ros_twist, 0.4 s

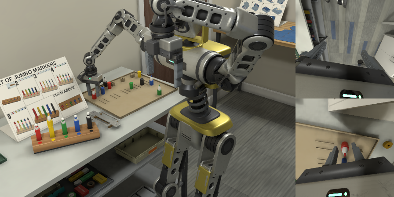R 164 -635 37, 0 0 -100, 51 -86 0, 43. L 389 259 516, 0 0 -100, 0 100 0, 110. Base. Camera 971 969 935, -52 -71 -47, -79 61 -4

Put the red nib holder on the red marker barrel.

right_twist: {linear: {x: -0.001, y: -0.001, z: -0.013}, angular: {x: 0.00, y: 0.00, z: 0.00}}
right_gripper: {position: 0.043}
left_twist: {linear: {x: 0.000, y: 0.000, z: 0.000}, angular: {x: 0.00, y: 0.00, z: 0.00}}
left_gripper: {position: 0.110}
cmd_vel: {linear: {x: 0.000, y: 0.000}, angular: {z: 0.000}}
